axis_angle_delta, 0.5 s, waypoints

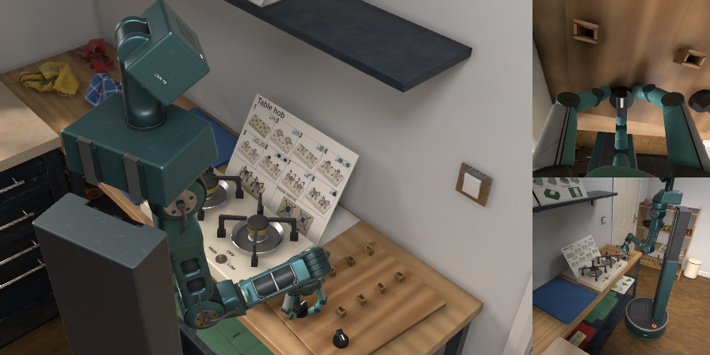R 345 -144 29, 0 0 -100, -68 -73 0, 38, tips 0 -27 153, 24 14 152, -23 14 152. Base. Camera -655 -603 1343, 68 38 -63, 49 -87 0

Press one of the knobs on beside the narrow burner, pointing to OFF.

position: -0.1 -0.1 -0.1; rotation: -0.44 0.85 -0.29 0.3; gripper: 1.8; thumb: 0.0 1.3 -0.5; index: -1.5 -0.9 -0.7; middle: 1.5 -0.8 -0.7
base: 0.0 0.0 0.0
